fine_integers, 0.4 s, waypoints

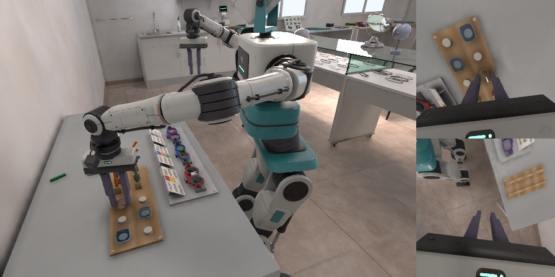R 318 -370 220, 0 0 -100, 97 -23 0, 28. L 557 348 30, 1 0 -100, 100 6 1, 31. Base. Camera 318 915 534, -4 -88 -48, -100 6 -3
31826,-36950,21982,-24553,-19517,-10,2789,55662,34823,2953,21547,22813,112,3063,0,0,0

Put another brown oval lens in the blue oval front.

31854,-36965,21981,-24477,-19562,-21,2789,54409,34592,4773,21634,22790,-29,2926,1,1,0
